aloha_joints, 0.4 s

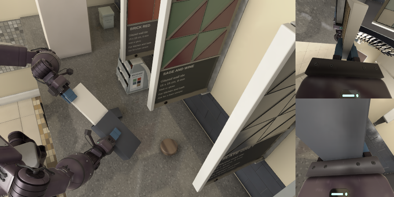R joints 81 81 -113 106 -84 -44 -61, 637 -328 1051, 82 57 -1, 33 -47 82, 58. L joints 72 14 -45 114 -140 81 -52, 498 -182 1208, 47 -67 -57, 33 -47 82, 15. Torso joints 260. Camera 429 -949 2077, 34 56 -76, 90 -42 9
[1.261, 0.246, -0.787, 1.989, -2.446, 1.419, -0.900, 0.16, 1.408, 1.412, -1.977, 1.844, -1.474, -0.776, -1.067, 0.62, 0.260]

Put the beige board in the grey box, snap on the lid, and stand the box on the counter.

[1.260, 0.185, -0.848, 1.835, -2.502, 1.303, -0.936, 0.00, 1.408, 1.413, -1.977, 1.846, -1.474, -0.778, -1.069, 0.52, 0.260]
